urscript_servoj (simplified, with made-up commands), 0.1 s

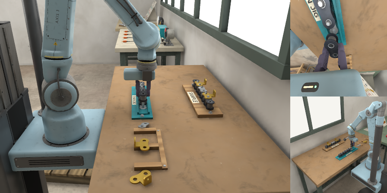R joints -18 4 -18 137 -11 47 77, 358 5 78, -1 0 -100, 100 -1 -1, 24. Torso joints 461. Camera 316 -816 422, 4 92 -40, 100 -5 0
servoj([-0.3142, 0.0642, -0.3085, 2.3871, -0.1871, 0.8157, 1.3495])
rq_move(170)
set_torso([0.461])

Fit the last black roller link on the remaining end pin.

servoj([-0.3147, 0.0600, -0.3077, 2.3921, -0.1863, 0.8039, 1.3473])
rq_move(201)
